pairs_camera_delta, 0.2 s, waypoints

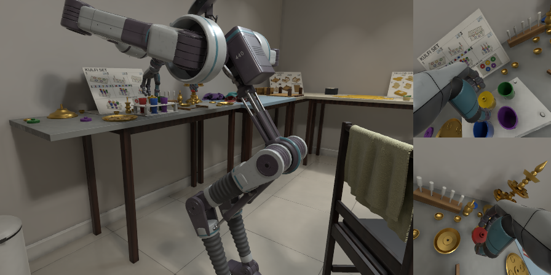R -90 -361 1899, -2 97 26, -35 -25 90, 46, tips 20 25 153, 34 91 154, 9 90 154. L -323 -261 1511, -1 97 23, 77 16 -62, 59, tips 21 -18 153, 34 -97 155, 9 -97 155. Base. Camera 1047, 0 -97 -24

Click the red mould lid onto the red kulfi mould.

R: position x=-60 y=+21 z=-87 rotation rx=-0.4 ry=-2.3 rz=-1.0 grip=-14 thumb thumb_x=+1 thumb_y=+5 thumb_z=+0 index index_x=+0 index_y=-2 index_z=+0 middle middle_x=+0 middle_y=-1 middle_z=+0 | L: position x=-50 y=+2 z=-51 rotation rx=+0.0 ry=+0.0 rz=+0.0 grip=+1 thumb thumb_x=+0 thumb_y=-1 thumb_z=+0 index index_x=+0 index_y=-1 index_z=+0 middle middle_x=+1 middle_y=-1 middle_z=+0 | base forward=+0 left=+0 turn_left=+0.0
